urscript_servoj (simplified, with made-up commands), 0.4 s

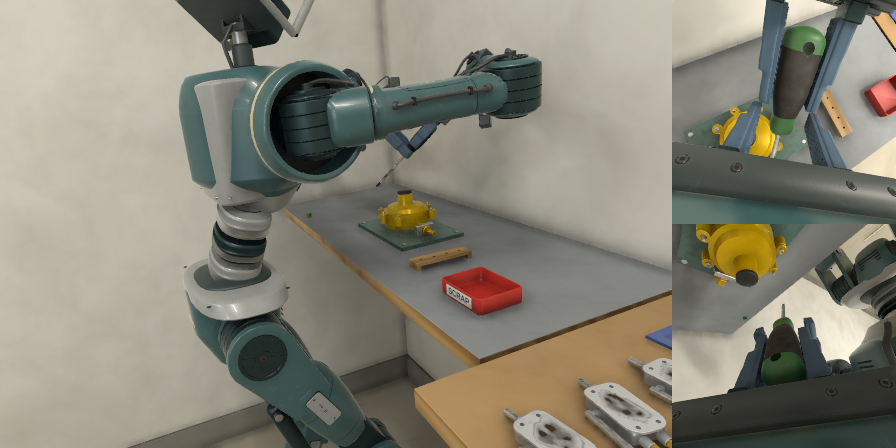R joints 93 23 -86 80 -43 86 -77, 414 12 237, -52 51 -69, -70 -71 0, 33. L joints 92 42 -82 134 68 -69 51, 397 29 218, 45 -46 -76, -71 -70 0, 50. Torso joints 405. Base. Camera -234 -866 380, 41 87 -29, 88 -45 -11
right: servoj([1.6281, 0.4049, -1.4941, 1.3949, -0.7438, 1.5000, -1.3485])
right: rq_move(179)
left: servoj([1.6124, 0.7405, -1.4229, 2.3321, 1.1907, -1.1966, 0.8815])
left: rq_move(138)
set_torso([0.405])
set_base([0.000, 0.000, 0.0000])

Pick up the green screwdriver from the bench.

right: servoj([1.6283, 0.4051, -1.4936, 1.3949, -0.7428, 1.5001, -1.3485])
right: rq_move(255)
left: servoj([1.6501, 0.7879, -1.3785, 2.3696, 1.2700, -1.2193, 0.8677])
